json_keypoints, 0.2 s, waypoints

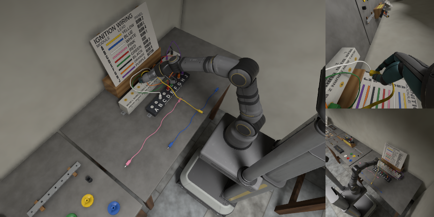R 614 87 1075, 66 -6 -75, 28 94 17, 1, tips 13 29 104, 14 48 105, 6 38 53. Base. Camera 136 560 1873, 31 -43 -85, -81 -59 1
{"arm": {"points": [534.1, 94.1, 1164.5, 610.7, 76.7, 1073.2, 616.7, 96.9, 1076.9], "thumb": [13.3, 28.6, 103.6], "index": [14.1, 47.8, 105.1], "middle": [5.7, 37.5, 53.1]}, "base": [0.0, 0.0, 0.000]}

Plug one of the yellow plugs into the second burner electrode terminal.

{"arm": {"points": [587.1, 77.1, 1092.7, 665.6, 48.3, 1005.9, 671.1, 68.0, 1006.8], "thumb": [15.6, 50.1, 94.4], "index": [17.4, 26.0, 94.2], "middle": [5.7, 37.6, 53.1]}, "base": [-0.1, -0.1, 0.000]}
